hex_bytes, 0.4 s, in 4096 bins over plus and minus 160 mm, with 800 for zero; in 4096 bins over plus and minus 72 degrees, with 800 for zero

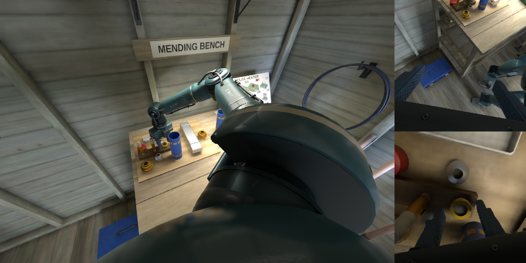R -179 522 498, 0 100 0, 64 0 77, 50. L -425 235 -102, 23 73 65, 93 2 -36, 110. Base. Head -57 41. Camera 580, 0 66 75, 100 0 0

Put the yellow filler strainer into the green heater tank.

8007FE8157F58077FFC58800800800800800800000800800800800800
